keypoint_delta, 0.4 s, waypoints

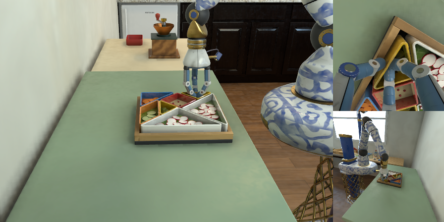R 100 412 1000, 2 99 -12, 2 -12 -99, 4, tips 0 -14 146, 8 4 147, -5 5 147. Base. Camera 459, 0 43 90, 100 -1 0

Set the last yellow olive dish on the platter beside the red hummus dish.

R500501500499501517500497484t500493500i506503500m488506499
